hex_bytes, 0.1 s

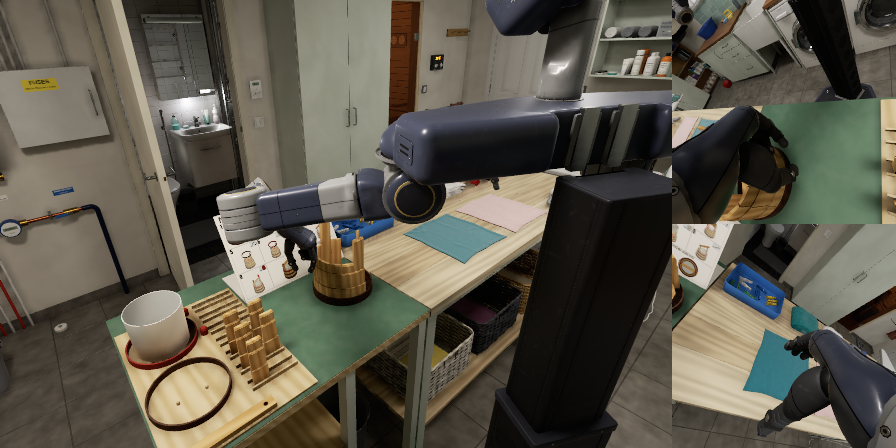R 438 413 1095, 0 100 0, -49 0 87, 96, tips 15 -12 123, 21 106 124, 4 106 125, -13 107 122, -28 104 102. L -113 563 861, -1 100 0, -98 -1 21, 14, tips 15 -26 124, 15 -68 125, 6 -43 74, -10 -40 66, -22 -39 60. Base. Camera 1645, -2 45 89, 100 4 0

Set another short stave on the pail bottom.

7E07F98077FF80B8000008008008008008008008008008008008008008008008007F27E77F77F8805800D928008008008008008008008008008008008008008008007EA86E800
